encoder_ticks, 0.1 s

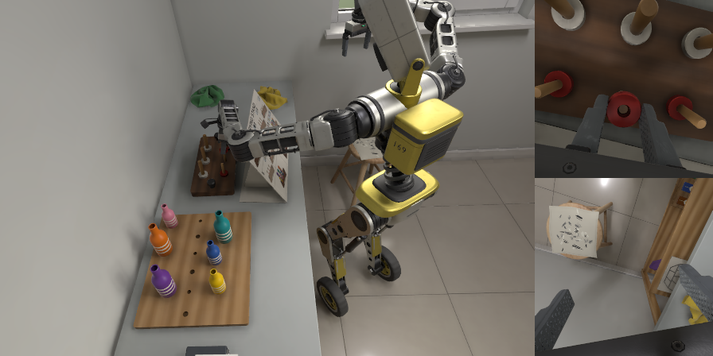R joints 117 41 -104 81 -71 97 -141, 498 -239 362, 0 0 -100, 0 100 0, 110. L joints 65 56 -73 74 -114 80 79, 519 427 103, 11 18 -98, 86 -50 0, 33. Torso joints 418. Base. Camera -495 751 1003, 61 -32 -73, -51 -86 -5
3383,2511,864,2964,1246,3157,438,110,2785,2680,1220,2896,746,2957,2951,33,418,0,0,2048

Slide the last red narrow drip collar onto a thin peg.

3383,2510,864,2963,1246,3157,438,110,2775,2675,1218,2886,742,2944,2950,23,418,0,0,2048
